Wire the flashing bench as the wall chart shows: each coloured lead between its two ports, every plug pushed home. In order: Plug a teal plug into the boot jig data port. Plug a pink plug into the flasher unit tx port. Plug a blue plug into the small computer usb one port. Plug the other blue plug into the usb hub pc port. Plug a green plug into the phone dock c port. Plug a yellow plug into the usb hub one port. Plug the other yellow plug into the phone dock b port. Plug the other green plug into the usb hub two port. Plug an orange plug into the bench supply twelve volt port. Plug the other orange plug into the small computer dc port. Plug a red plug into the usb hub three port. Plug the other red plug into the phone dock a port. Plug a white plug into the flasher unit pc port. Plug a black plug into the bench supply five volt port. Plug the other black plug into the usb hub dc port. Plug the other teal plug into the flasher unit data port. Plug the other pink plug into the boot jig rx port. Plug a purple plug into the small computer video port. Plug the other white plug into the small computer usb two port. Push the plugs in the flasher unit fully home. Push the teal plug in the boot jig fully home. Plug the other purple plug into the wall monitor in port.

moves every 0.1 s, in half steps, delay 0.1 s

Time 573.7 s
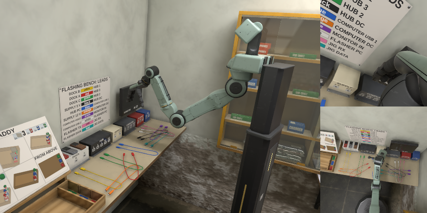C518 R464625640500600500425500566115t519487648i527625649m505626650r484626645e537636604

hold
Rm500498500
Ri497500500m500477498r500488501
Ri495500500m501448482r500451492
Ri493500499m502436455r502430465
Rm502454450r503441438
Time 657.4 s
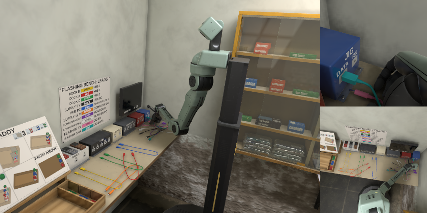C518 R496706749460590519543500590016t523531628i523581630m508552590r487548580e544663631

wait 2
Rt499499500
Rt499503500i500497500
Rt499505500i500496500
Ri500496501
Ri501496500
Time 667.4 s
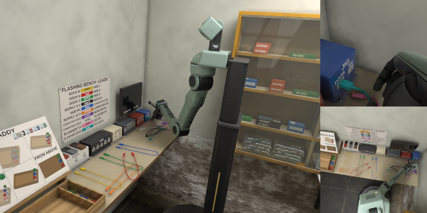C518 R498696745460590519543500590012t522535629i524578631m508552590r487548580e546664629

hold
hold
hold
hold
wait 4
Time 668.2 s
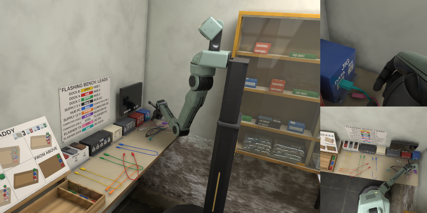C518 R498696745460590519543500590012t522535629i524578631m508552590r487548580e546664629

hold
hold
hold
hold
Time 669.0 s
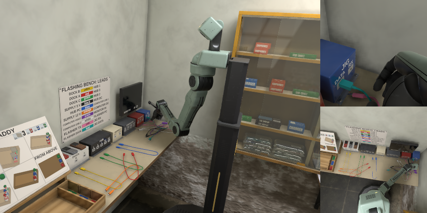C518 R498696745460590519543500590012t522535629i524578631m508552590r487548580e546664629

hold
hold
hold
hold
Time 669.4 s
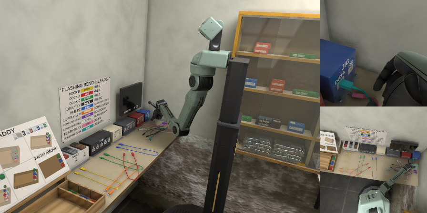C518 R498696745460590519543500590012t522535629i524578631m508552590r487548580e546664629

hold
hold
hold
hold
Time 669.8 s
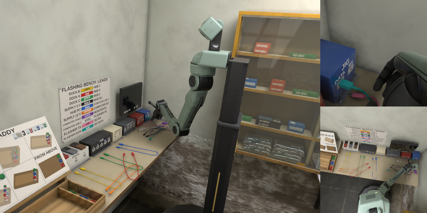C518 R498696745460590519543500590012t522535629i524578631m508552590r487548580e546664629

hold
hold
hold
hold
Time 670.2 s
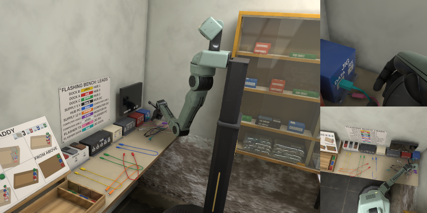C518 R498696745460590519543500590012t522535629i524578631m508552590r487548580e546664629

hold
hold
hold
hold
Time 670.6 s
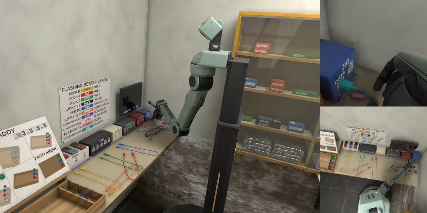C518 R498696745460590519543500590012t522535629i524578631m508552590r487548580e546664629

hold
hold
hold
hold
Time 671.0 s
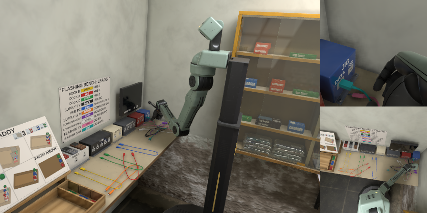C518 R498696745460590519543500590012t522535629i524578631m508552590r487548580e546664629

hold
hold
hold
hold
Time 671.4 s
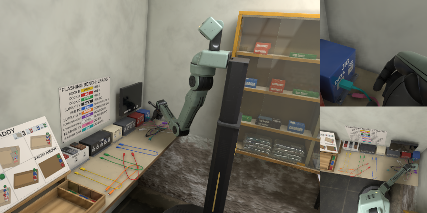C518 R498696745460590519543500590012t522535629i524578631m508552590r487548580e546664629

R489492484501482502500t500504500i500496500
R478486469502462506500t500502499i500498499m500500499
R473488460502456506500t500504498i500496498m500500497r500501497
R470498457502454506500t500501500i500498500m500500501r500501500
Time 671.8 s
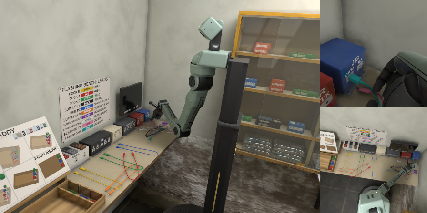C518 R494694740456589512527500596008t522537628i524576630m508552589r487548580e547665627

R472514462502454508500t500499500i500499500m500500501r500500501
R479524471500458508500t500501500i500498500m500500499r500500499
R489518484500474506500t500501500i500500501m500500501r500499501
Rt500501500i500499500m500500501r500499500
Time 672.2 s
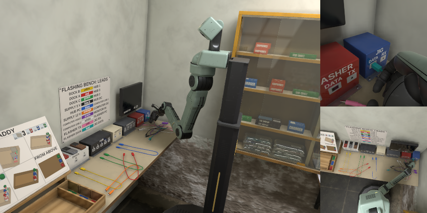C518 R489697732451587498495500600006t522538628i524574630m508552588r487549578e551667624

Rt500500501i500500501r500500501
hold
hold
hold
R482522501500488500500
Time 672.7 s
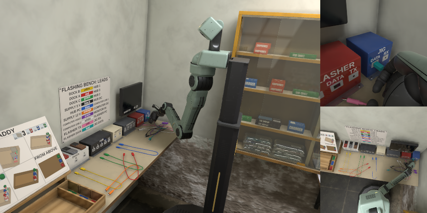C518 R489697732450587497494500600006t522538629i524574631m508552590r487549579e551667624

R465544502499478498500
R473544502499484498500
R492532500500494500500
R502518499
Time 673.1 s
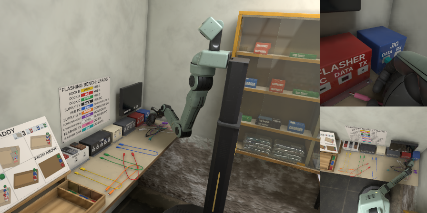C518 R484704732451587491483501599006t522538629i524574631m508552590r487549579e550666627

hold
Rt499500500
Ri500501500
R499506498
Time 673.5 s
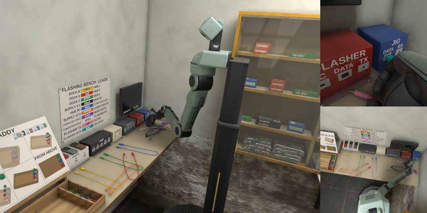C518 R484706732451587491483500599005t523539629i524574631m508552590r487549579e550666627

hold
Rt499502500i500497500
Rt499504500i500495500
hold
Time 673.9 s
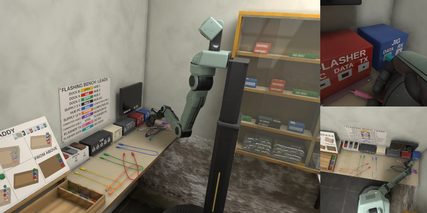C518 R484706732451587491483500599005t523539628i524574630m508552590r487549579e550666627

Ri500495500
Rt499502500i500495500
hold
Rt499503501i500495500
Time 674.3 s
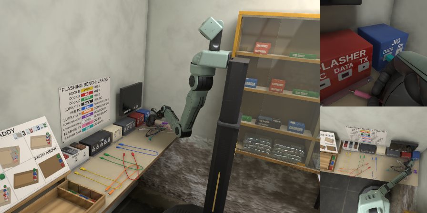C518 R484706732451587491483500599000t523543628i525567630m508552590r487549579e550666627

Rt499503501i500495500
Rt500503501i501496500
Rt499500501i500499500
Rt500502499i501497498m500500499
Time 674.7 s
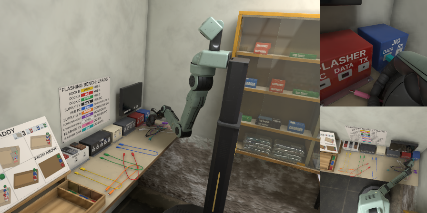C518 R484706732451587491483500599000t523545629i525563631m508552590r487549579e550666627

Rt500504498i501495497m500500497r500500497
Rt500505498i501494497m500500496
Rt500505498m500500496r500500496
Rm500500496r500500497
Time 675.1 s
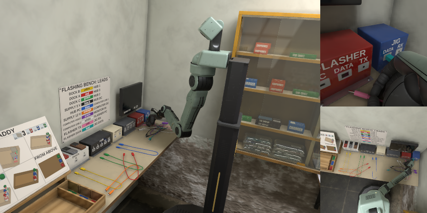C518 R484706732451587491483500599000t523545628i525563631m508552587r487549577e550666627

Rm500500496r500500497
Rm500500496r500500497
R500504500t500507497i501493496m500500496r500501497
R500496500t500509496i501492495m500500496r500501497
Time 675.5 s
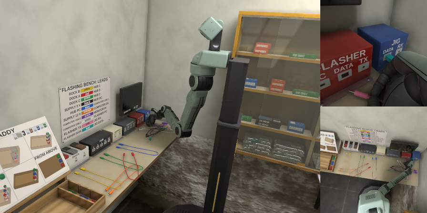C518 R484706732451587491483500599000t523545629i525563631m508552582r487549573e550666627

R500486500i502491495m500500496r500501497
R500470500t501508496i502492495m500501497r500501497
R500460500500504500500t500505498i501494497m500501498
R506466498500520500500t500504498i501495497m500501499r500501498
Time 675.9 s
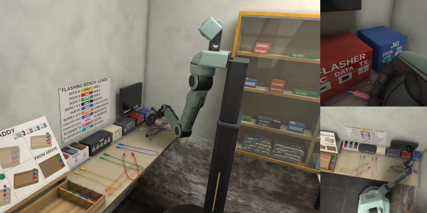C518 R484702732451587491483500599000t523545629i526563631m508553577r487550569e550666627

R513480496499536498500i500495497r500501499
R520490496499542498500t500506497
R520494496501544498500i501494496
R518496499501544498500t501507496i502493495
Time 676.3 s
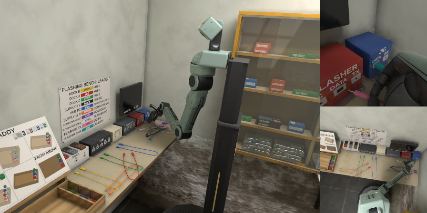C518 R487697732451587502506501600000t522545629i525562631m508554576r487551568e550667623

R513498500499544498500t501508496i502492495
R497502505499544498500t501509496i502491495
R484502509499538498500t501510495i501491494
R487500506499522498500
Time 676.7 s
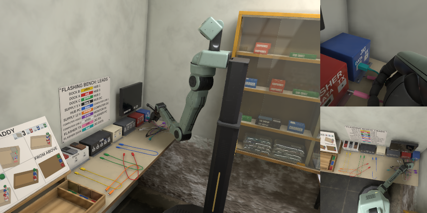C518 R489697733455587518538500592000t523545629i527563631m508554576r487551568e547668619

R496500501499508498500
R500500500
Rt501506497i500493496
Rt501504498i500495497
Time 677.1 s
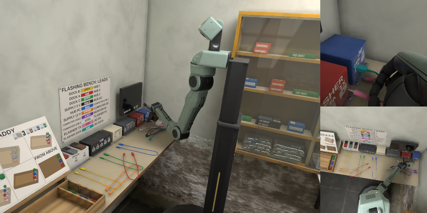C518 R488697734458588522548500588000t522546629i526563632m508554576r487551568e545667621

hold
R499498498496502493500t501504499
R501496498492504486500t501505498i501496497
R501498498488504481500t501506497i501495496
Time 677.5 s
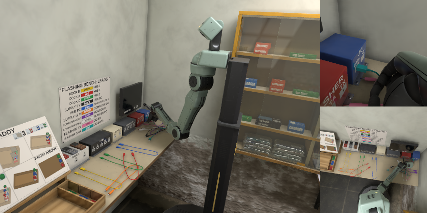C518 R488697734460589522548500588000t522547628i526561631m508554576r487551568e544667621

R503500497488504481500t501507497i501494496
R496496499492502486500t501508496i501493496
R489498503m500500499
R489500505t501503498i501497498m500501497r500501498
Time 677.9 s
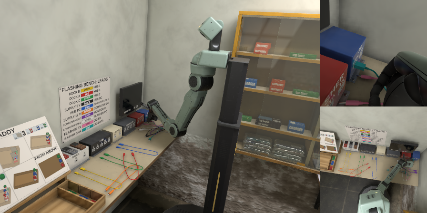C518 R488696733472595516550500586000t522547628i525561630m508554576r487551568e539664626

Rt501501499i501499499m500501500r500501500
Rt501500499m500499503r500499502
Ri500500499m500499506r500498504
Rm500499505r500498504
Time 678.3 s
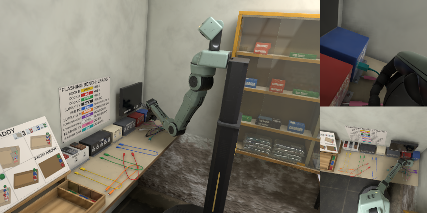C518 R487696734473595516550500586000t522547628i526562630m508554576r487552568e538663627

Rt500501500r500499503
Rm500500502
Ri500499500r500500502
Rr500500501
Ri500498500
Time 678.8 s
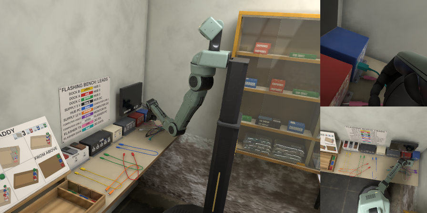C518 R487696734473595516550500586000t522546628i525563630m508553581r487550573e538663627

Ri500498499
Rt500502500
Ri500498499
hold
Rt501502499
hold
Rt501501499
hold
Ri500499499
hold
hold
hold
hold
hold
hold
Rt500502499i500498499
hold
Rt500502500
hold
hold
Rt501501499
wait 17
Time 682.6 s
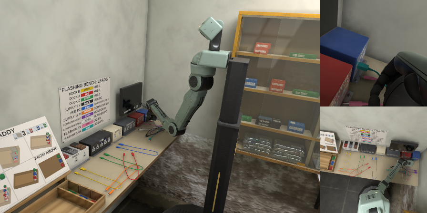C518 R487696734473595516550500586000t522547628i525562630m508553581r487550573e538663627

hold
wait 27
R504490501504486505500t500501500i500500499m500499501r500500501
R509482503506472513500t500497500i500505500m500499504r500499503
R518490505507466517500t500493501i499510501m500499506r500499506
